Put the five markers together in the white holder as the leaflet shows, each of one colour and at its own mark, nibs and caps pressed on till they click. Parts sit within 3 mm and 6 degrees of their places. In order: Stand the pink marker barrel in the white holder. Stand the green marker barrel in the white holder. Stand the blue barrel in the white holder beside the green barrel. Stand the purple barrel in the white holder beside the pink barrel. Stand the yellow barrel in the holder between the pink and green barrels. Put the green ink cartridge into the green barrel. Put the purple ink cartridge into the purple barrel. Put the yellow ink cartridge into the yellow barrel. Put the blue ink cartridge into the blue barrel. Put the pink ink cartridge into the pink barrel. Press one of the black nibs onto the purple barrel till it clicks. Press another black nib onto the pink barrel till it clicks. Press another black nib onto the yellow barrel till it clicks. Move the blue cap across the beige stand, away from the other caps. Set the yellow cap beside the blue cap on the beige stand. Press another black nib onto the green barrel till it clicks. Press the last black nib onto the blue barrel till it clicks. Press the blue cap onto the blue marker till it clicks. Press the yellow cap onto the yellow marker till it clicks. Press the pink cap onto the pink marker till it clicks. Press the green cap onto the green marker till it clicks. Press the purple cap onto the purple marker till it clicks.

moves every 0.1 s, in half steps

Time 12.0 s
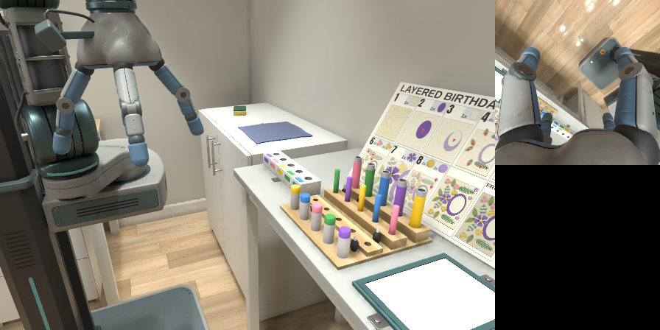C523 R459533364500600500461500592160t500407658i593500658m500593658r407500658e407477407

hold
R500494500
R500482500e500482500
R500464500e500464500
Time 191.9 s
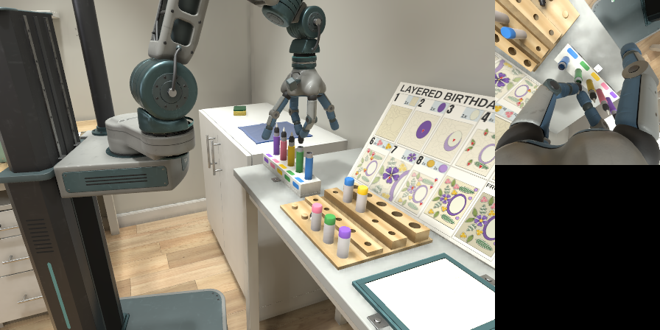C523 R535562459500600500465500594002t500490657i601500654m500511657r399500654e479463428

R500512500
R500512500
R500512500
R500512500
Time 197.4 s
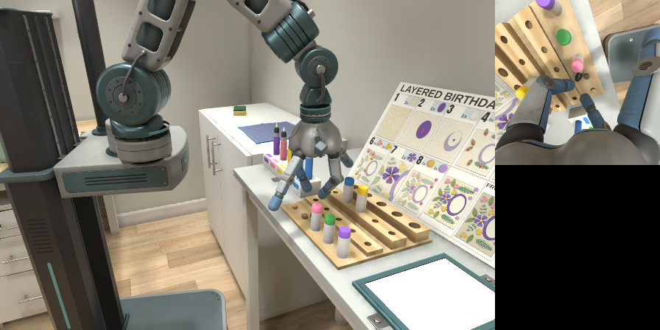C523 R536581412506600506435500576021t500480658i624500638m500520658r376500638e479467408

hold
R500500500
hold
R500500500500498500500
R500500500
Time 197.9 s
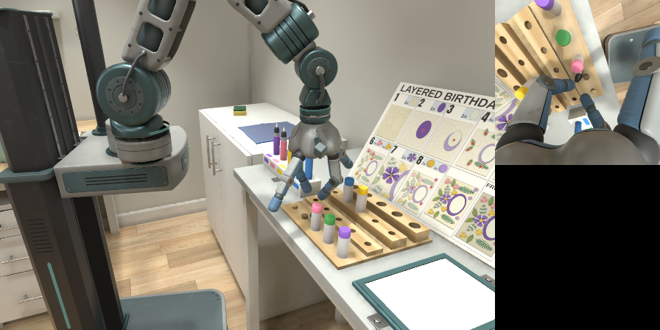C523 R536581412506600506435500576021t500480658i624500638m500520658r376500638e479467408

hold
hold
R503514501
R503528501501500497500
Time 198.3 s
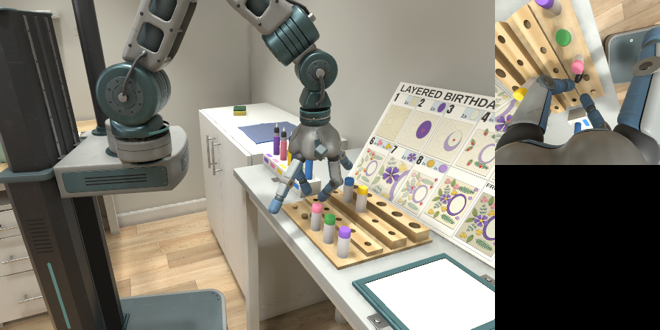C523 R536583412506600506434500576021t500480658i624500638m500520658r376500638e480468408

R503536501
R500538500e513520495
R500540500502500499500e519522494
R500538500
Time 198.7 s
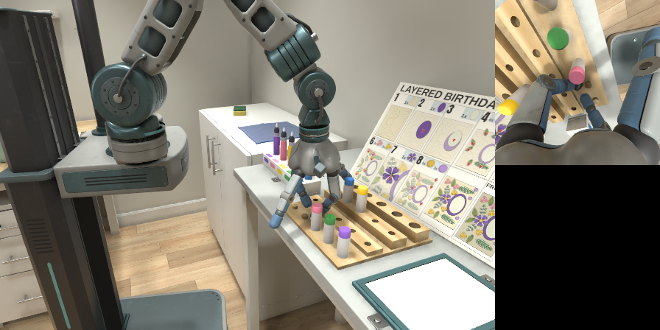C523 R536591411507600507435500576021t500480658i624500638m500520658r376500638e484472407

R500530500
R500520500t500505500m500495500
R499510498
R502504499t500505500m500495500
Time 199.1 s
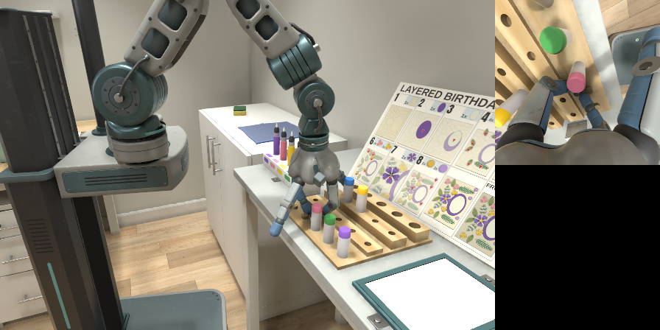C523 R536594411507599507434500576014t500484658i624500638m500517658r376500638e487473407

Rt500501499m500498499
Rt500504498i498500502m500493497r502500502
Rt500506496i494500505m500490494r506500505
R500504500t500506497i493500506m500490495r507500506
